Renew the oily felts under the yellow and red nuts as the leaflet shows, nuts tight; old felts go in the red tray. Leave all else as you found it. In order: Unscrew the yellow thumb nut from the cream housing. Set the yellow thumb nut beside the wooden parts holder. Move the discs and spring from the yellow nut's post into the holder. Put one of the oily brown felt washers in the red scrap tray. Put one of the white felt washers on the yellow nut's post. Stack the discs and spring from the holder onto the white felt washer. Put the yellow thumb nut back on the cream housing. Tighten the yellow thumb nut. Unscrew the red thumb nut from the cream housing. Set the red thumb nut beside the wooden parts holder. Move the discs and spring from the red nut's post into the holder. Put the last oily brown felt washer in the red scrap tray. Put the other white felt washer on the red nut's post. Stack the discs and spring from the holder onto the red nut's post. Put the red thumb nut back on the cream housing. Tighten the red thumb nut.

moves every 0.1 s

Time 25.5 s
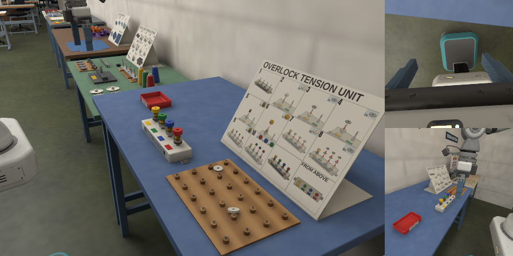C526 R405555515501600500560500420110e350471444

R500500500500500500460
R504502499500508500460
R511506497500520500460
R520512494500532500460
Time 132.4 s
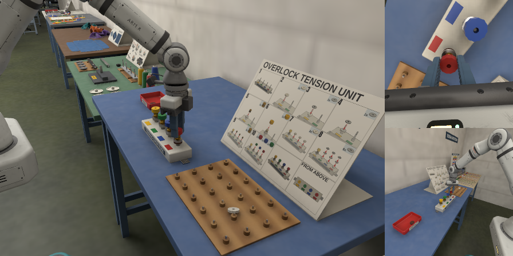C526 R488609454500600500534500594028e413495448

R500500500500468501500
R500500500500489501500
R500500500500498500500
hold
hold
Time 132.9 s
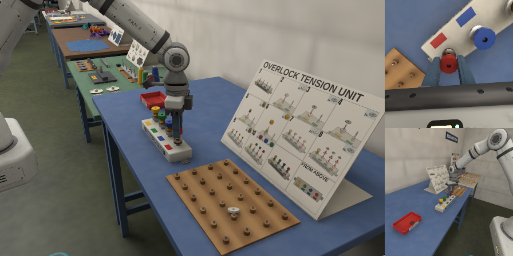C526 R488609454500600500515500599028e413495448

R500500500500501500514
R500500500500504500510
R500500500500522500500
R500500500500542500500
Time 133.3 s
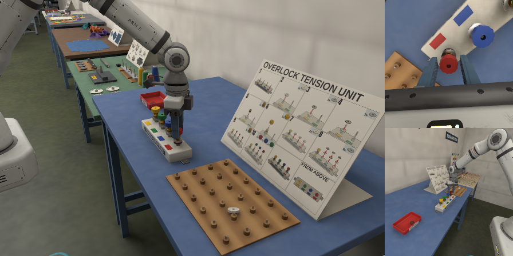C526 R488609454500600500529500596038e413495448

R500499500500551500500
R500499500500553500500
R500500500499553500500
R499500500499553500500
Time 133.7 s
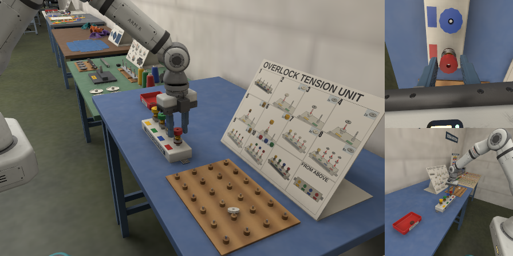C526 R488609454500600500588500547038e413495448

R500500500500553500500
R500500500500554500500
R500500499499554500500
R500500500499553500500
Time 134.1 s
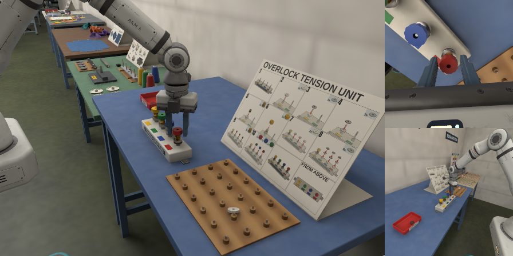C526 R488609454500600500598500479038e413495448

R500499500500553500500
R499500500500553500500
R500500500499553500500
R500500500499553500500
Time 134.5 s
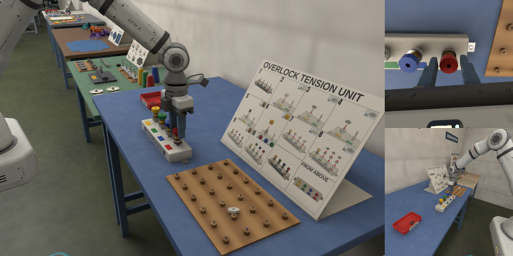C526 R488609454500600500544500410038e413495448

R500500500500553500500
R500500500500553500500
R500499500500553500500
R500500500500553500500
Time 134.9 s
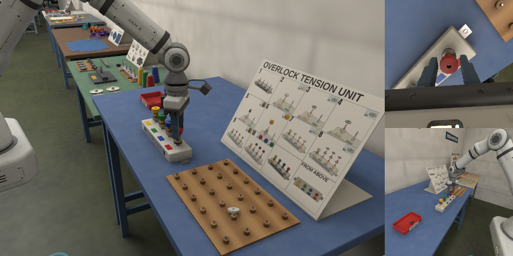C526 R488609454500600500466500406038e413495448

R499500500499553500500
R499500500499554500500
R500499500500554500500
R500500499500551500500
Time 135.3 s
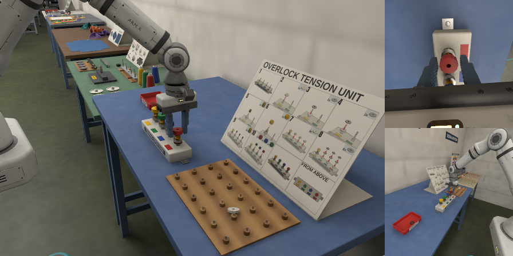C526 R488609454500600500409500459038e413495448

R500500499500542500500
R500500500500530500500
R500499500500516500500
R500500500
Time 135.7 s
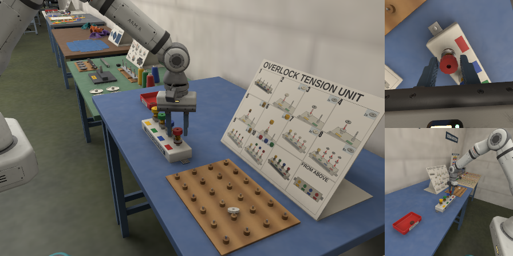C526 R488609454499600500400499505038e413495448

hold
R500500500499500500478
hold
hold
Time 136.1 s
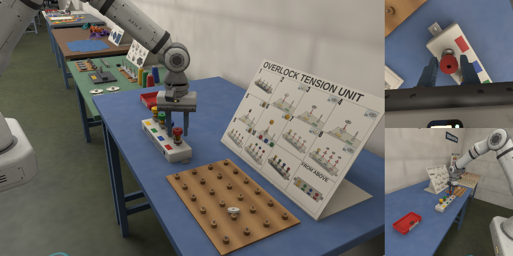C526 R488609454499600499400499506035e413495448

hold
hold
hold
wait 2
R500500500501496500500
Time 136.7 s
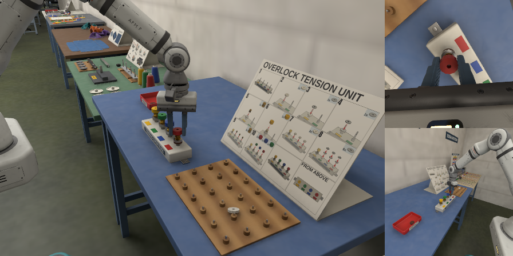C526 R488609454499600499400500506028e413495448

R500500500501478500500
R500500500501460500500
R500499500501451500500
R500499500501449500500
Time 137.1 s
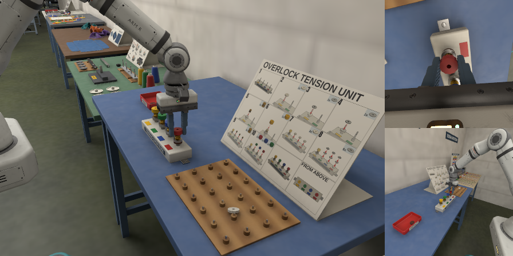C526 R488609454500600500410500457028e413495448

R500499500501449500500
R500499500501449500500
R500499500501449500500
R500499500501449500500
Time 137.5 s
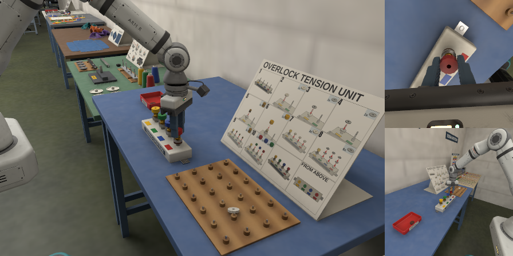C526 R488609454500600499465499406028e413495448

R500499500501449500500
R499499500501449500500
R499499500501449501500
R499499500501449501500
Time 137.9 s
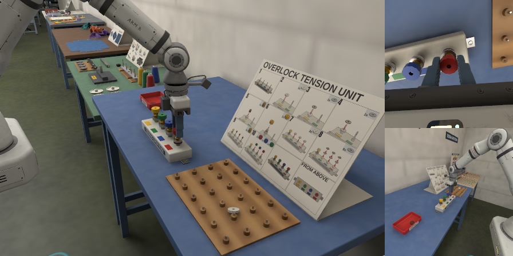C526 R488609454500600499540499409028e413495448

R499499500501449501500
R500499500501449501500
R500499500501449501500
R500499500501449501500
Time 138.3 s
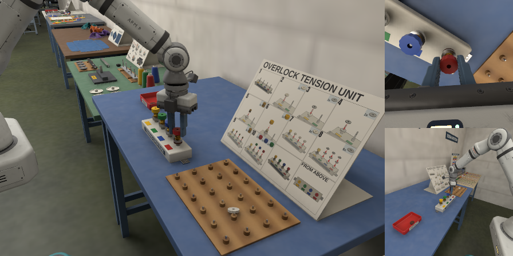C526 R488609454500600499593499462028e413495448

R500499500501449501500
R500499500501449501500
R500499500501449501500
R500499500501449501500
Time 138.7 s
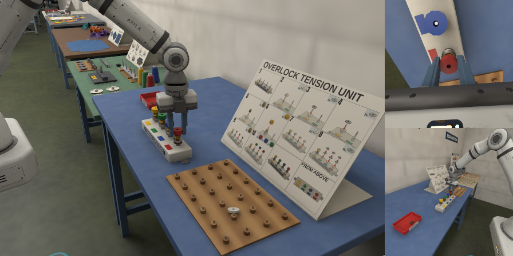C526 R488609454500600500593500537028e413495448

R500499500500449501500
R500499500500449500500
R500499500500449500500
R500499500500452501500
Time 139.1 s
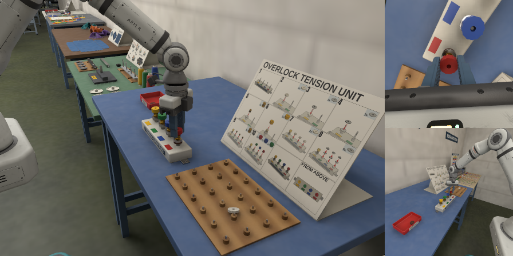C526 R488608454500600500541500591028e412495448

R500499500500470501500
hold
hold
R500499500500500500500
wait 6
R500498500
hold
hold
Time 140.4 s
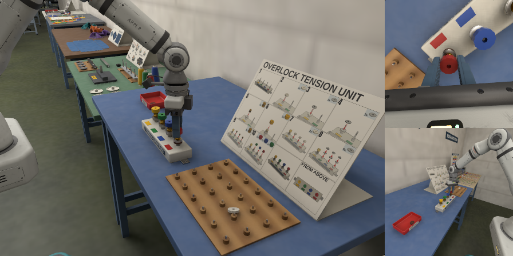C526 R488608454500600500515500599028e413495448

R500498500500500500515
R500498500500504500510
R500498500500523500500
R500500500500542500500
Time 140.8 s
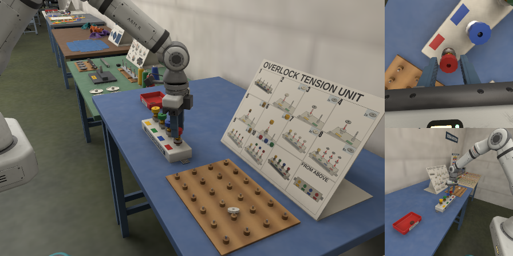C526 R488608454500600500530500596038e412495448

R500501499500551500500
R500500500500553500500
R499500500499553500500
R499500500499553500500
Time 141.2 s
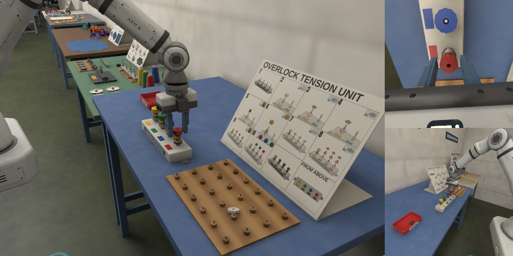C526 R488608454500600500592500538038e412495448

R500500500500553500500
R500500500500553500500
R500500500500553500500
R500500500500553500500
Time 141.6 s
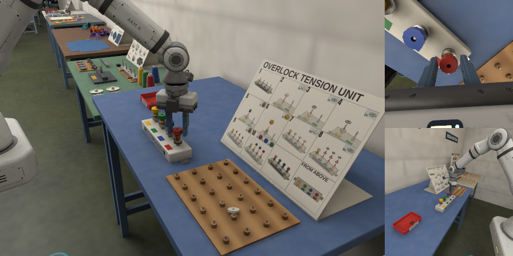C526 R488608454500600500592500460038e412495448

R500500500500553501500
R500500500499553501500
R500500500499553500500
R500499500500554499500
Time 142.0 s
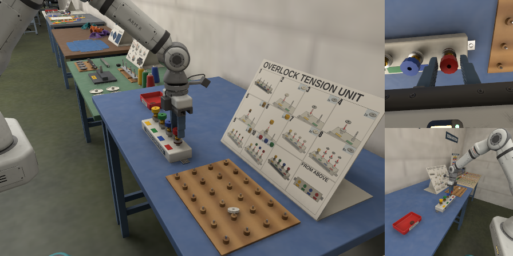C526 R488608455500600500535500406038e413495448

R499499499500554500500
R499500499500553500500
R500500500499553500500
R500500500499553500500
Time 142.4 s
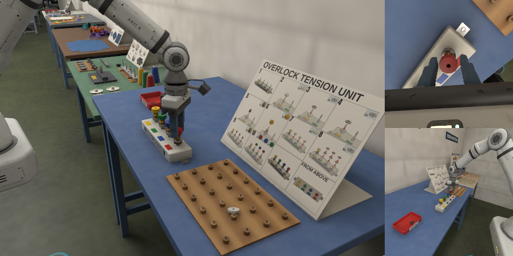C526 R488608454500600499457500410038e412495448

R500500500500553500500
R500500500500553500500
R500499500500553500500
R500500500500551500500
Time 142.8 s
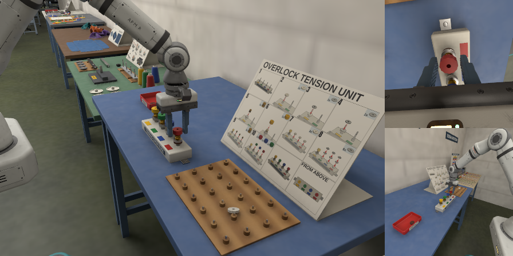C526 R488608454500600500405500468038e413495448

R500500500500542500500
R500500500500531500500
R500499500499516500500
R500499500499505500500
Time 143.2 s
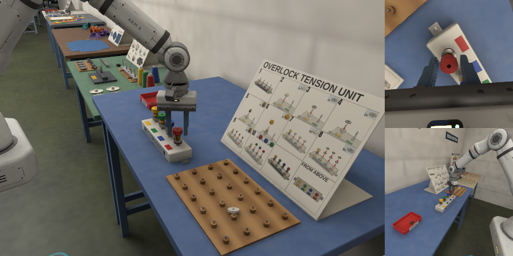C526 R488608454500600500400500505038e413495448

hold
R500500500500500500478
hold
hold
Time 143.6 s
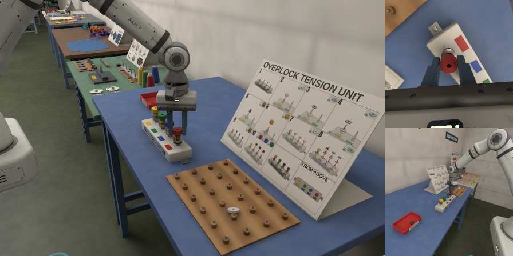C526 R488608454499600500400500506028e413495448

hold
hold
hold
R500500500500496500500
R500500500501478500500
